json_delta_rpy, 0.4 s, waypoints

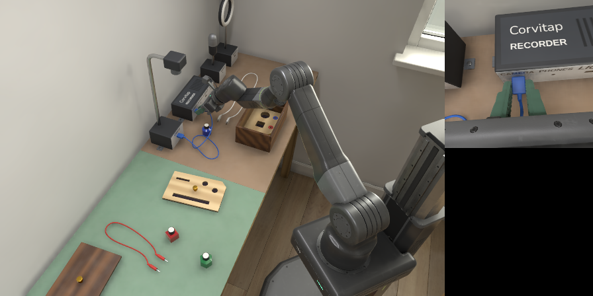R 243 -775 52, 45 -48 -75, -73 -69 0, 19. Base. Camera 629 373 1133, -26 -62 -74, -92 39 0

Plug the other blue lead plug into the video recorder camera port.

{"arm": {"position": {"x": 0.4, "y": 0.7, "z": 1.1}, "rotation": {"roll": 0.0, "pitch": -0.1, "yaw": 0.1}, "grip": 0.29}}
